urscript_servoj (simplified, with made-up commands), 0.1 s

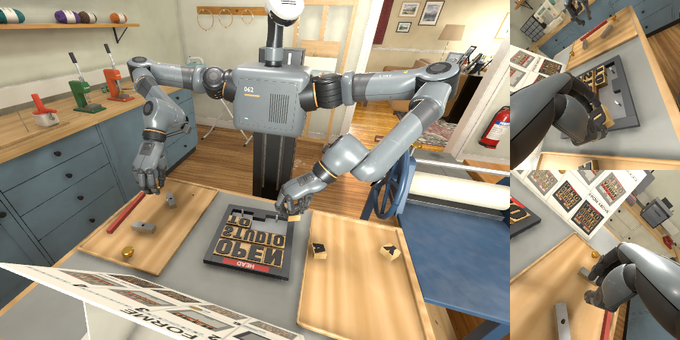R joints 44 95 -55 140 50 -56 68, 505 -232 113, 0 0 -100, 100 9 0, 18, tips 17 30 123, 25 64 125, 6 64 125, -13 40 67. L joints 85 94 -104 118 -55 34 130, 450 174 88, 0 1 -100, -41 91 1, 31, tips 17 -23 123, 26 -70 125, 6 -70 124, -13 -42 57. Torso joints 648. Base. Camera 945 201 538, -80 -23 -55, -29 96 2
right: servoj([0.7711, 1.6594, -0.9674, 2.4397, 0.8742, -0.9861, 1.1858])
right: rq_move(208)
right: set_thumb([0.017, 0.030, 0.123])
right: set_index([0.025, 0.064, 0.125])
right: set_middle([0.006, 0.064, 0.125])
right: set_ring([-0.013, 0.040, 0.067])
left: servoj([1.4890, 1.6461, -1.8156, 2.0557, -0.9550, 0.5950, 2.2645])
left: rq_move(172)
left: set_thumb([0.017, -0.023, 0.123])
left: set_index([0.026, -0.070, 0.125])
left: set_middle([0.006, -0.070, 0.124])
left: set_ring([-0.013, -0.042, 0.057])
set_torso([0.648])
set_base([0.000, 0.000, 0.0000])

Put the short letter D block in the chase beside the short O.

right: servoj([0.7682, 1.6592, -0.9688, 2.4402, 0.8697, -0.9838, 1.1880])
right: set_middle([0.006, 0.064, 0.124])
left: servoj([1.5147, 1.4350, -1.7987, 1.9439, -0.8661, 0.6431, 2.1242])
left: rq_move(211)
left: set_thumb([0.018, -0.036, 0.121])
left: set_index([0.026, -0.063, 0.123])
left: set_middle([0.006, -0.064, 0.122])
left: set_ring([-0.013, -0.041, 0.058])
set_torso([0.650])
set_base([0.000, 0.000, -0.0001])
